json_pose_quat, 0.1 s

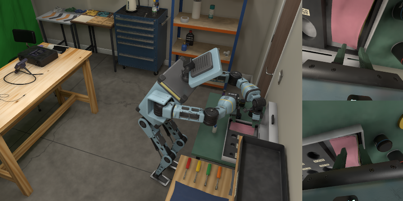R 492 163 888, 24 6 -97, -21 98 1, 34. L 633 187 888, 7 1 -100, -21 98 0, 34. Base. Camera 693 -1331 2192, -42 65 -63, 84 54 0
{"right": {"position": [0.492, 0.163, 0.888], "rotation": [0.123, -0.107, 0.987, 0.017], "gripper": 0.034}, "left": {"position": [0.633, 0.187, 0.888], "rotation": [0.035, -0.105, 0.994, 0.003], "gripper": 0.034}, "base": [0.000, 0.000, 0.000]}

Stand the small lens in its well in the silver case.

{"right": {"position": [0.485, 0.160, 0.917], "rotation": [0.122, -0.107, 0.987, 0.017], "gripper": 0.050}, "left": {"position": [0.627, 0.184, 0.917], "rotation": [0.034, -0.105, 0.994, 0.003], "gripper": 0.050}}
